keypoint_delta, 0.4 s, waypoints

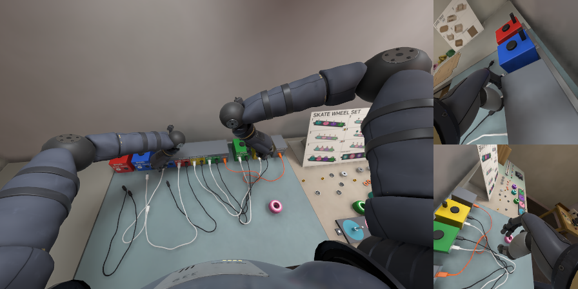R 151 448 334, 1 100 6, 99 0 -11, 25, tips 15 27 125, 24 67 125, 6 67 125, -10 41 66, -22 40 59. L -272 634 390, -1 100 5, 95 0 30, 6, tips 9 -39 123, 24 -59 125, 7 -62 126, -10 -43 56, -22 -42 51. Base. Head -7 50. Camera 680, 0 76 64, 100 0 0

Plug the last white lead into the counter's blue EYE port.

R499501501497499500505499499t500500500i500501500r500500500l500500500 L497500495496500496507500503t506487495i498509497m499510497r500501500l501500500 B500500500
